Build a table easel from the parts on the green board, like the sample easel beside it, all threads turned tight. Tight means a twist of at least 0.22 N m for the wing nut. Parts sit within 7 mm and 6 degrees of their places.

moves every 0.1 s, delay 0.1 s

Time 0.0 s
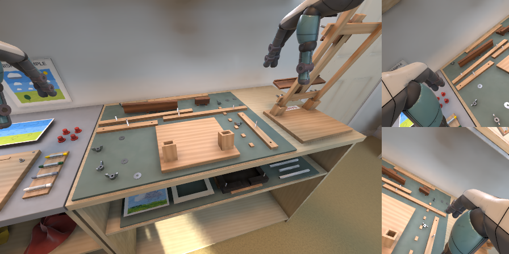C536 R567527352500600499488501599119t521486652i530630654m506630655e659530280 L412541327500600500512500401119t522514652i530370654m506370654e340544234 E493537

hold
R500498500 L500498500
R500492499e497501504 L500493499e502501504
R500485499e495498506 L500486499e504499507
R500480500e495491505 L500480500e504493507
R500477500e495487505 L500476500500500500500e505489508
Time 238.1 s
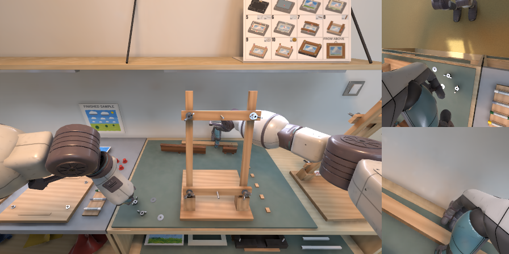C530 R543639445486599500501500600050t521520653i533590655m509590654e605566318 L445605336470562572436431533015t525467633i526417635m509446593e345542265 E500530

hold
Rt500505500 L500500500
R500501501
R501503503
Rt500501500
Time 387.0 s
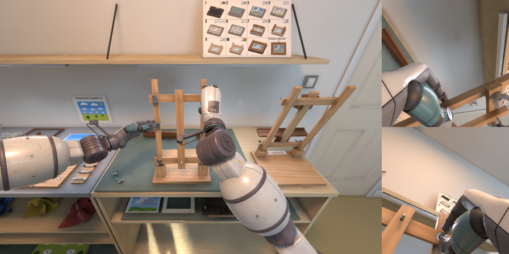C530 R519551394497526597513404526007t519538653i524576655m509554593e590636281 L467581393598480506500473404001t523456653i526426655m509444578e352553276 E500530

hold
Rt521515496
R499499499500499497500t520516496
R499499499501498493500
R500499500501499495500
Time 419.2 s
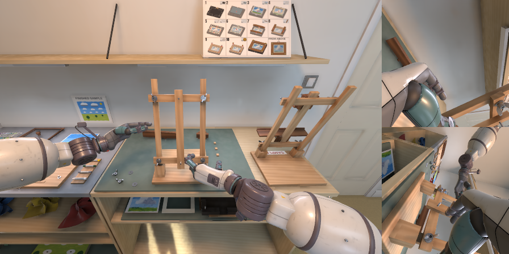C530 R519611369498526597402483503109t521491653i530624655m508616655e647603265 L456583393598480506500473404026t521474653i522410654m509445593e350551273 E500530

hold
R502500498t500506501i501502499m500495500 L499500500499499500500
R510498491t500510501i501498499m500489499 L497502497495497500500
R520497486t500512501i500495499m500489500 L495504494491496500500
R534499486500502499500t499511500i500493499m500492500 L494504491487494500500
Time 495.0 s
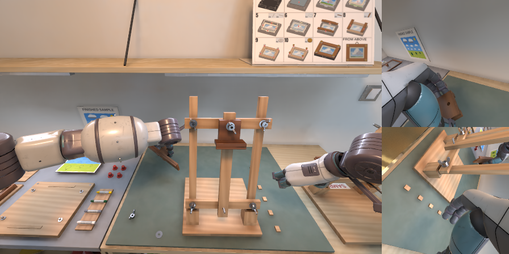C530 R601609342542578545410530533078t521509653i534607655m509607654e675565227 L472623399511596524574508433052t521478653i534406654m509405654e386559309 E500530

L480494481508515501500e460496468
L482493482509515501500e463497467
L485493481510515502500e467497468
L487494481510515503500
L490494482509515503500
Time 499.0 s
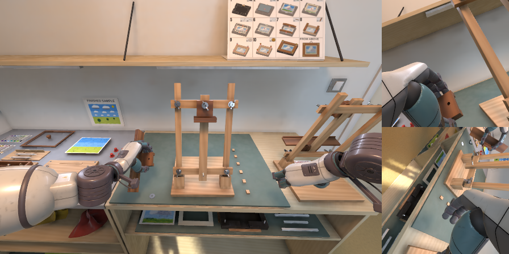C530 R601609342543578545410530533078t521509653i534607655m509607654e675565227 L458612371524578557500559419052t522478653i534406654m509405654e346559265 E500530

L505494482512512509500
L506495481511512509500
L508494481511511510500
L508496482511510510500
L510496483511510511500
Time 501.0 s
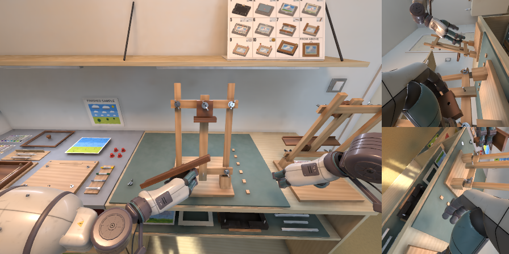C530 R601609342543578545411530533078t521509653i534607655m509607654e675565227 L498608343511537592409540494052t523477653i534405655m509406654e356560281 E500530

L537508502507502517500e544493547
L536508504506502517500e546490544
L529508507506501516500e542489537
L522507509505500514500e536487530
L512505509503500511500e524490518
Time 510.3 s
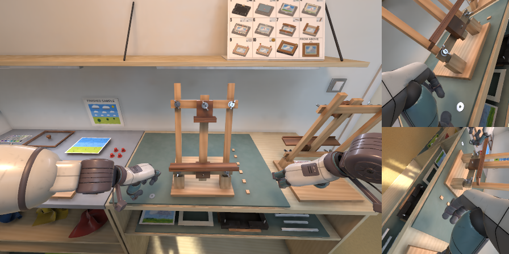C530 R601609342543578545410530533078t521509653i534607655m509607654e675565227 L460632351493598518439510422019t524469634i526414635m509446593e350539273 E500530

L508513503488492495500
L505513501490494496500
L502510502494496497500
L500506501497498498500
L500502500
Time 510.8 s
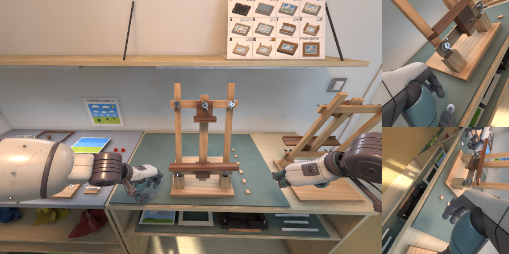C530 R601609342543578545410530533078t521509653i534607655m509607654e675565227 L463638351500600500449500414019t524470634i526414635m509446593e355537280 E500530

hold
hold
L501504502500501501500
L501508504
L500515503
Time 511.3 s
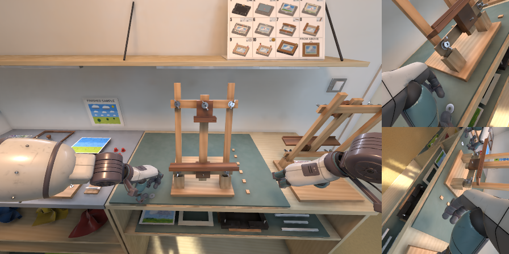C530 R601609342543578545410530533078t521509653i534607655m509607654e675565227 L463640352499600499448499415019t524470634i526414635m509446593e355538281 E500530

L499518501
L499515500e502506503
L500509500
L500504500
Li499499500
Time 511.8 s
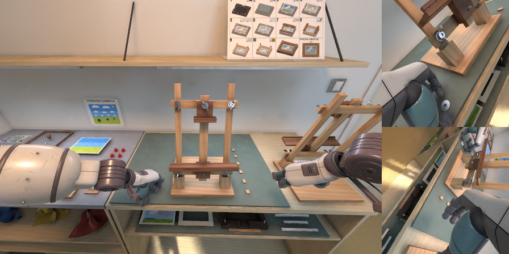C530 R601609342543578545410530533078t521509653i534607655m509607654e675565227 L463646352499600499448499415019t524470634i526415635m509446593e357541283 E500530

hold
hold
Lt500496500i500503501
Lt500495500i500504501
hold
L500502499i501505500
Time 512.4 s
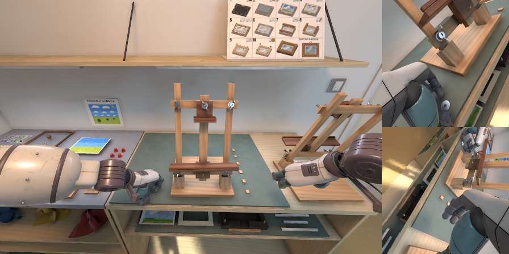C530 R601610342543578545410530533078t521509653i534607655m509607654e675565227 L463646353500600500448500415015t524466634i525416635m509446593e356541283 E500530

Li501505500
Lt500499499
Lt500498500i500504501
Lt500497500i500504501
Li500504500
Lt500497500i501505500
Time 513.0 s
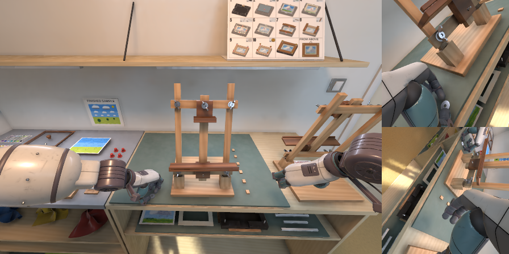C530 R601609342543578545410530533078t521509653i534607655m509607654e675565227 L463646352500600500448500415009t524463633i526421635m509446593e357541283 E500530

Li501505500
Lt500497500
Lt500501499i500501500
Lt500498498i500502499m500500498
Li500503498m500501496
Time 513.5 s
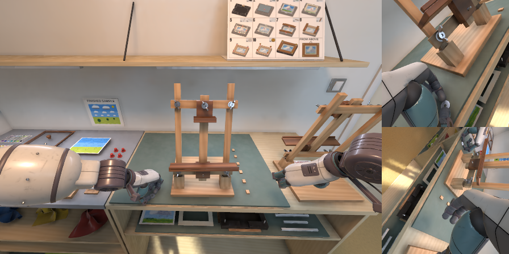C530 R601609342543578545410530533078t521509653i534607655m509607654e675565227 L463646352500600500448499415006t524461634i527424635m509446593e357541283 E500530

Lt500496499i500504499
Lm500500496
Lm500500496
Lm500500496
L499500499m500500496
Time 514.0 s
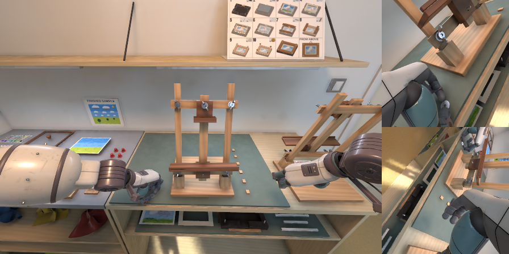C530 R601609342543578545410530533078t521509653i534607655m509607654e675565227 L463646352500600500448499415006t524461634i527425635m509446587e357541283 E500530

L499497499
L500492499m500499497
L500485500t501497499
L500480497503503500500t501498499i501502499m500499499
L499479491507508500500m500500502
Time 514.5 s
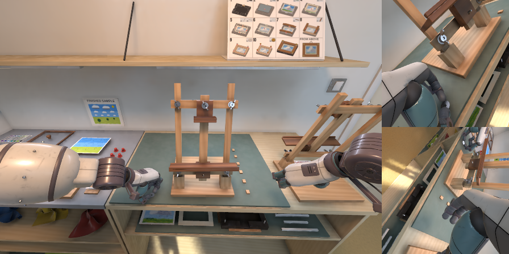C530 R601609342543578545410530533078t521509653i534607655m509607654e675565227 L463643352500600499448499415006t524461634i526425636m509446582e356540282 E500530

L498482485511511500500t500498499
L496486481512513499500i500502499e481503471
L497490479513513499500e483506471
L501492481514513500500
L506495484514512501500m500500501
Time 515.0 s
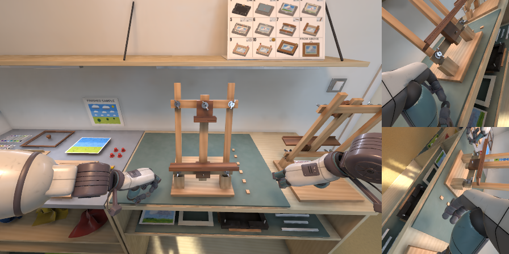C530 R601609342543578545410530533078t521509653i534607655m509607654e675565227 L462634345502598518433515428006t524461634i527425636m509446584e348540269 E500530

L511498488514512501500
L516499492514512501500t500497499i500503499
L519499495514511502500i500504498m500500499
L523500496515510503500t501496498i501504498
L526501498516510503500m500499498
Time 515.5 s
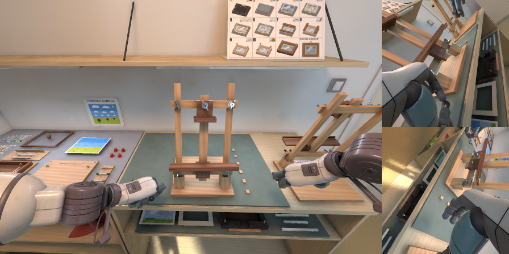C530 R601609342543578545410530533078t521509653i534607655m509607654e675565227 L469632340506590543418529450006t524461634i526425636m509446585e345548264 E500530

L529500500516510503500m500499498e510519516
L531500501516509504500t500496499e513518521
L533499502516508505500t500497499e516519524
L534499503517507505500i500503499m500501501e519520526
L534497503517506506500e522518528
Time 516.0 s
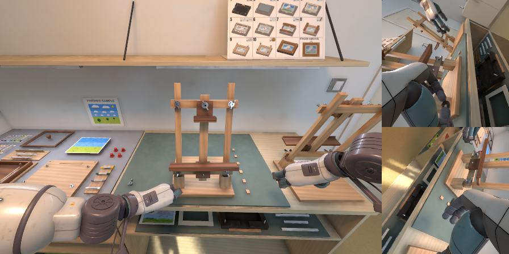C530 R601609342543578545410530533078t521509653i534607655m509607654e675565227 L485630341509575566409533474007t524461634i527425635m509445582e351558273 E500530

L535496503517505506500m500501502e525516530
L535493503516504507500
L535490503517503508500m500500502
L534487503517502509500e533507534
L533483504516501509500e535502535
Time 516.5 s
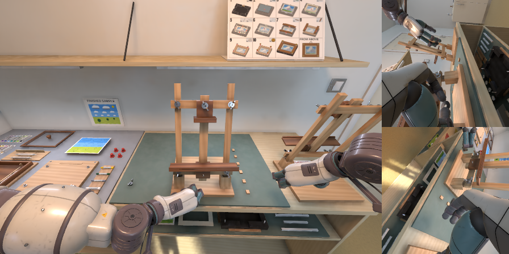C530 R601610342543578545410530533078t521509653i534607655m509607654e675566227 L503627344507552585404527492006t524461634i526425636m509446584e365566290 E500530

L529481505515500509500e534498532
L524483506514500509500
L517486509511499507500
L510493511507499505500
L504498509504500503500
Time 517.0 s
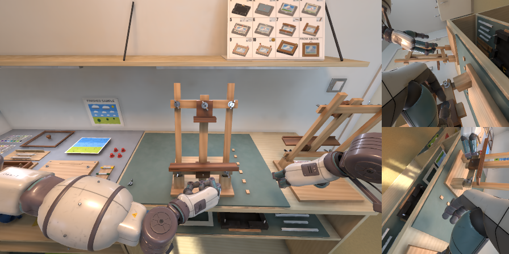C530 R601609342543578545410530533078t521509653i534607655m509607654e675565227 L517617348501529596401512498006t524461634i526425636m509446585e381565305 E500530

hold
L500500501
hold
hold
L499502508
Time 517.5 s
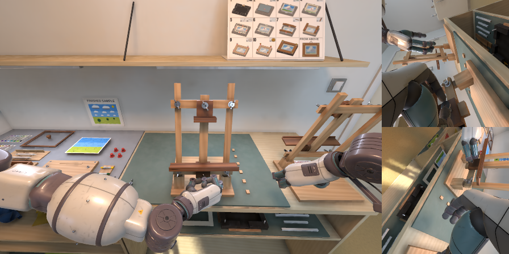C530 R601609342543578545410530533078t521509653i534607655m509607654e675565227 L518616350501526597401510498006t524461634i526425636m509446585e383565306 E500530

L499503514e502496502
L500502511e502496502
hold
hold
hold
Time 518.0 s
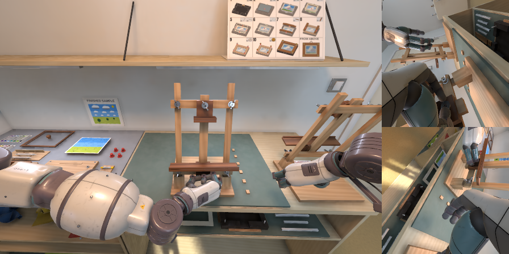C530 R601609342543578545410530533078t521509653i534607655m509607654e675565227 L518617354501526597401510498006t524461634i526425636m509446585e383564307 E500530

L499500499499499500500
L499501500
L500501502
L500501503
L500501503
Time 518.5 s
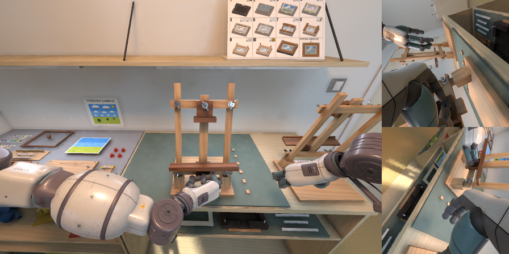C530 R601609342543578545410530533078t521509653i534607655m509607654e675565227 L518617354500527596401510497006t524461634i526425636m509446585e384564307 E500530

L500501503
L500501502
hold
hold
L500501503
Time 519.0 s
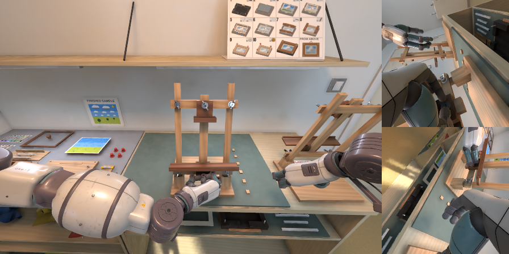C530 R601609342543578545410530533078t521509653i534607655m509607654e675565227 L518618355500527596401510497006t524461634i526425636m509446585e384564307 E500530

L500501505
L500501504
hold
hold
Lt500498499
L499500499t500499500i500501500
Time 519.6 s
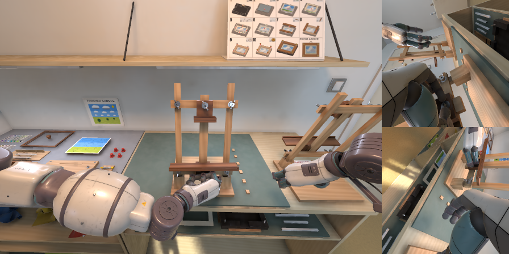C530 R601609342543578545410530533078t521509653i534607655m509607654e675565227 L518618357500527596401510497006t524461634i527425636m509446585e384565307 E500530

Lt500501500i500499500
L500500498
L500497487t500502500i500499500e501499501
L500493477t500502500i500497500m500500501e500499500
L500494481t500505500i499494500m500500504
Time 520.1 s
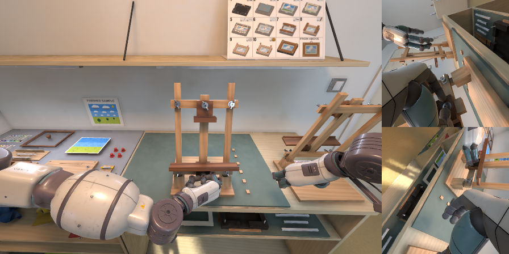C530 R601609342543578545410530533078t521509653i534607655m509607654e675565227 L518617353500527596401510497008t524463634i526424636m509446585e383564306 E500530

Lt500508501i499491499m500500506
Lt500506500i499492500
Li499495500m500500504
hold
hold
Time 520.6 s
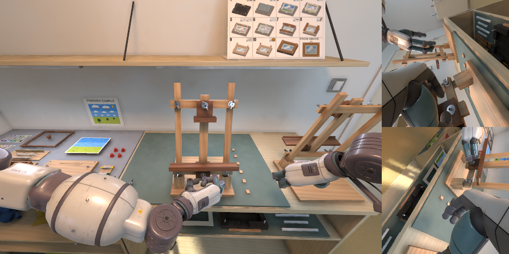C530 R601609342543578545410530533078t521509653i534607655m509607654e675565227 L518616350500527596401510497020t524470634i525414635m509446592e383564306 E500530

L495501496497499503500t500498500i500501500
L489503493493499507500t500495498i501504498m500500499
L485505491489498509500t500498500i500502500m499500500
L482508489486498510500t500499499i500502499e497470501
L478509489485498511500t501495498i501506498m500500498e495464500
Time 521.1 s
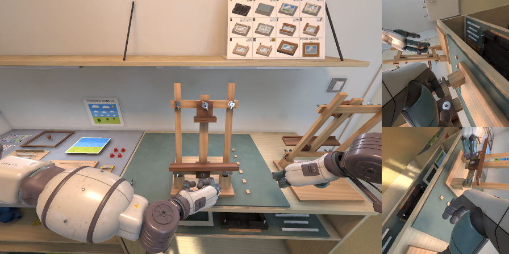C530 R601609342543578545410530533078t521509653i534607655m509607654e675565227 L512618347495537593400499495015t524467633i526416635m508446592e382559306 E500530

L474508490484498511500t500499500i500501500m500500501
L468506492483497509500t500498500i500503500m500500499
L464503494482497508500t499502502i499497502m500500502e480461484
L460502496481498507500e478457479
L457501499481498506500e477456475
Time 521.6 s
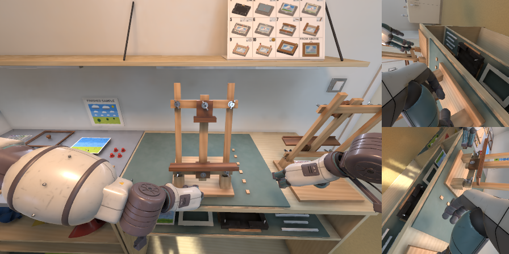C530 R601609342543578545410530533078t521509653i534607655m509607654e675565227 L496623341484560578402480495013t524465633i526418635m508446592e375541302 E500530

L454501501481498504500t500501500e473461469
L453500503480499503500e472471466
Re500501500 L453500506480500501500e476474467
L455501508481500500500e483473472
L459500513484500499500e485482476
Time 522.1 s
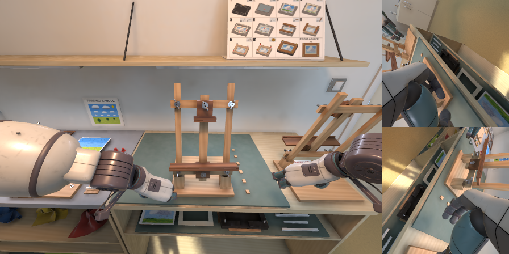C530 R601609342542578545410530533078t521509653i534607655m509607654e675565227 L471624341480582554403474502015t524466633i526417635m508446593e361524286 E500530

L462502516485501498500e486504481
L463505519484501498500e483523484
Re500498500 L461503527484502497500e486532490
L459510532482503496500
L462511540483504494500
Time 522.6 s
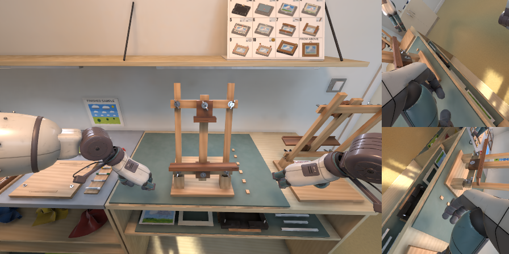C530 R601609342543578545410530533078t521509653i534607655m509607654e675565227 L449627352486596526403482514015t524466633i526417635m508446593e353531276 E500530

L469513543484505494500
L476517540486505494500e521520531
L483517533488504495500
L490516521491503496500
L495513510495502498500
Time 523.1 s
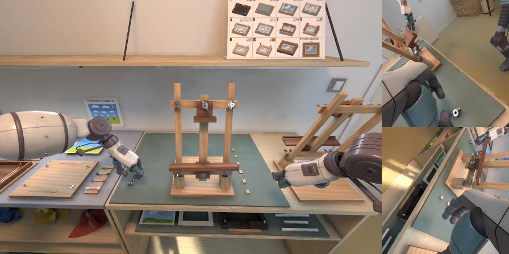C530 R601609342543578545410530533078t521509653i534607655m509607654e675565227 L438634369498600503403497524015t524466633i526417635m508446593e360540286 E500530

L498506503498501499500
L500501500
hold
hold
L499505496
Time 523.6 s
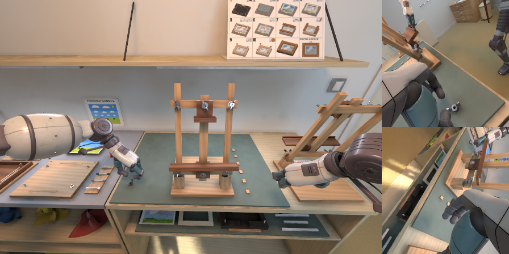C530 R601609342543578545410530533078t521509653i534607655m509607654e675565227 L437637370500600500403500525015t524466633i526417635m508446593e363543290 E500530

L498509492
L498513493
L499513497e501503501
L500514499
L500513500
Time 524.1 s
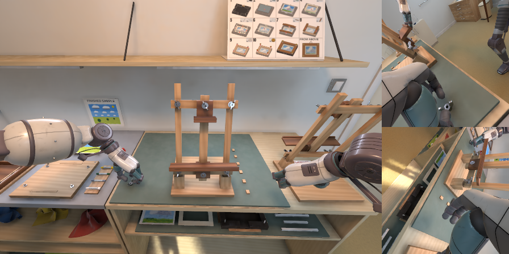C530 R601609342543578545410530533078t521509653i534607655m509607654e675566227 L437642368500600500403500525015t524466633i526417635m508446593e362545290 E500530

L500512500
L500507501
L500503500
hold
hold
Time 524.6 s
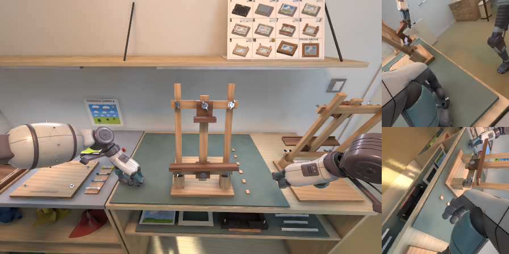C530 R601610342543578545410530533078t521509653i534607655m509607654e675566227 L437646368500600500403500525014t524466633i526417635m508446593e362547290 E500530

Lt500498500i500501501
Lt500495500i500505501
hold
Li501505500
Li501506500
Lt500499500
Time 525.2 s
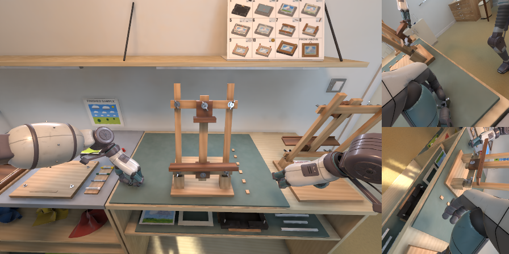C530 R601610342543578545410530533078t521509653i534607655m509607654e675566227 L437646368500600500403500525008t524461634i526421635m508446593e362547290 E500530

Lt500499500i500505500
Lt500497500i500505500
Lt500496500i501505500
L499502500t500500499i500501500
Lt500499498i500502498m500500498
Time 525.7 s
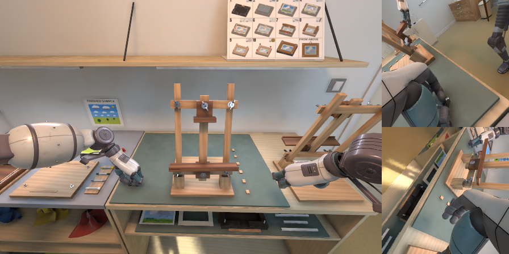C530 R601610342543578545410530533078t521509653i534607655m509607654e675566227 L437646368500600500403500525003t524459634i527426636m508446593e362547290 E500530

Lt500498498i500503498m500501496
Lt501496499
Lm500500496
Lm500500496
Lm500500496
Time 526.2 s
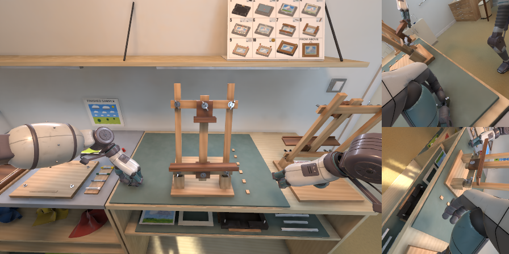C530 R601610342543578545410530533078t521509653i534607655m509607654e675565227 L437646368500600500403500525002t524459633i527427635m508446588e363547290 E500530

Lm500500496
hold
L500498500m500500497
L500494500m500499497
L500487500
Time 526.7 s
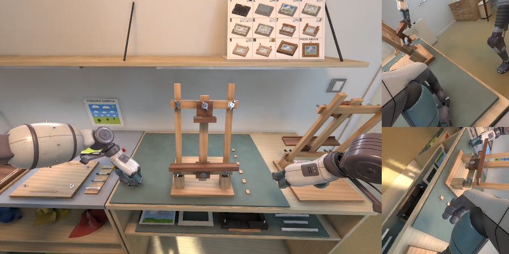C530 R601610342543578545410530533078t521509653i534607655m509607654e675565227 L437646368500600500403500525002t525459633i527427635m508446583e363547290 E500530

L502482499501500500500e497489497
L509481492505500500500
L518483483509501500500
L526486474512501500500
L533488467514501499500e483489477
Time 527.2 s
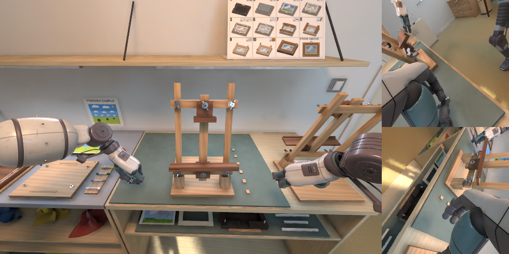C530 R601609342543578545410530533078t521509653i534607655m509607654e675565227 L442637363499600509403497526003t525459633i527427635m508445581e359542286 E500530

L538491465516501498500e486488480
L541492467518501498500
L543493473518501497500
L542492480518500496500e501490499
L537495487516499496500e507485507
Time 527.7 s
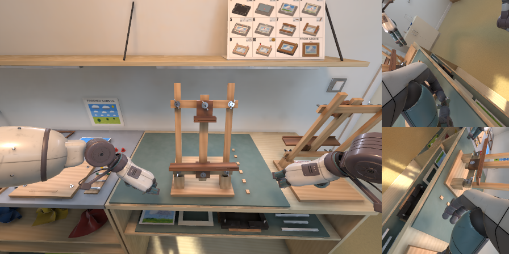C530 R601609342543578545410530533078t521509653i534607655m509607654e675565227 L463632349502592539404491525003t525459633i527427635m508445581e353536277 E500530

L532496491515500497500e505495507
L530497493513500497500e501519504
L530496495513499496500e498535501
L530495497514498496500
L532495497516497496500
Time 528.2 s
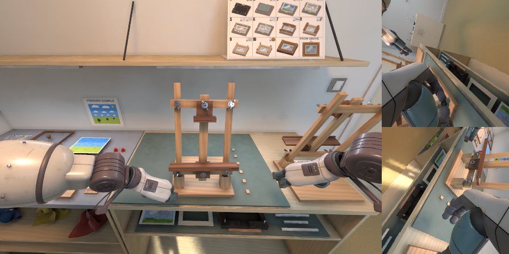C530 R601609342543578545410530533078t521509653i534607655m509607654e675565227 L481629345506579561403491521003t525459633i527427635m508445581e354540280 E500530

L536494499517497496500
L538493500517497496500
L540492500518496495500
L540490501519495495500
L540488501520494495500e530552516
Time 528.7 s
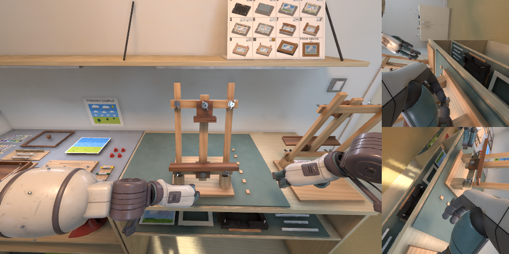C530 R601609342543578545410530533078t521509653i534607655m509607654e675565227 L501624345507557582401494512003t525459633i527427635m508445581e360565285 E500530

L538486502519494495500e533547516
L533488505517494496500e532542514
L524493508515495497500e527535510
L514498511511496498500
L506502511507497499500
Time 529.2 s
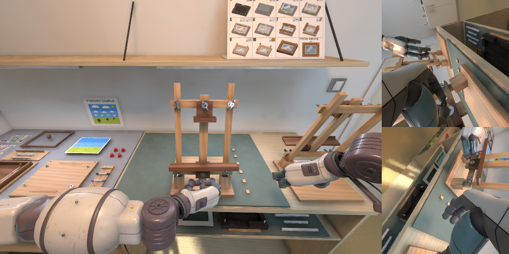C530 R601609342543578545410530533078t521509653i534607655m509607654e675565227 L517616348501530595400499502003t525459633i527427635m508445581e375587293 E500530

Lt500498499
hold
L499500500501500500500i500502500m500500501
Lm500500503
Lt500498499
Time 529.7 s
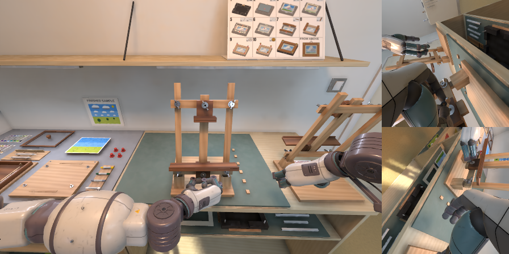C530 R601609342543578545410530533078t521509653i534607655m509607654e675565227 L518616350500526597400500500003t525459633i527427635m508445582e378591293 E500530

hold
hold
L500501501
L500501502
hold
hold
